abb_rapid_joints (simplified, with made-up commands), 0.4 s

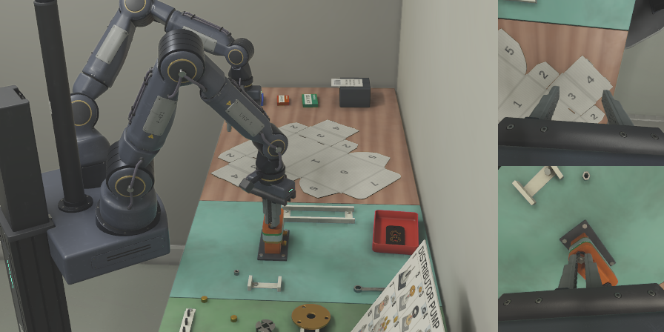R joints 22 16 -1 119 -22 38 150, 364 -336 964, 5 7 -100, -41 91 4, 11. L joints -10 42 22 86 -35 69 -80, 491 42 1043, 0 0 -100, -82 57 0, 65. Torso joints 580. Base. Camera -436 -1711 1911, 42 79 -45, 87 -49 -3
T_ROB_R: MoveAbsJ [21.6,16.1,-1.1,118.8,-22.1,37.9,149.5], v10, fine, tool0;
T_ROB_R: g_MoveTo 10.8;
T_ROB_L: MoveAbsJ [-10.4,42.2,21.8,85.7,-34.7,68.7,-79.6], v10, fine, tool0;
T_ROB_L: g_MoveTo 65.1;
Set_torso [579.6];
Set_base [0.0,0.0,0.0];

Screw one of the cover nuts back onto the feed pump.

T_ROB_R: MoveAbsJ [18.8,16.3,-4.4,118.4,-20.1,38.2,163.1], v40, fine, tool0;
T_ROB_R: g_MoveTo 0.0;
Set_base [0.0,0.1,0.0];
